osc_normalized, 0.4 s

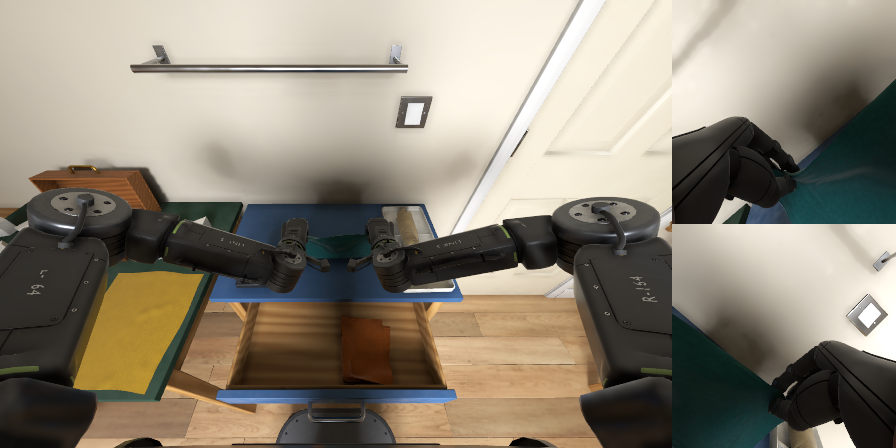R 550 -98 910, 53 0 -85, 85 0 53, 0, tips 13 33 104, 22 43 106, 2 43 104, -8 36 47, -18 35 43. L 550 89 908, 53 1 -85, -85 -1 -53, 0, tips 10 -34 103, 19 -42 105, 1 -42 104, -8 -36 47, -18 -35 43. Base. Head 0 46. Camera 135 0 1385, 69 0 -72, 0 -100 0

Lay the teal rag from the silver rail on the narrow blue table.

[-0.147, 0.001, -0.163, -0.001, 0.083, 0.001, 1.00, 0.000, 0.000, 0.000, 0.000, 0.000, 0.000, 0.000, 0.000, 0.000, 0.000, 0.000, 0.000, 0.000, 0.000, 0.000, -0.148, -0.008, -0.167, -0.004, 0.087, -0.002, 1.00, 0.000, 0.000, 0.000, 0.000, 0.000, 0.000, 0.000, 0.000, 0.000, 0.000, 0.000, 0.000, 0.000, 0.000, 0.000, 0.000, 0.000, 0.000, 0.000, 0.000]
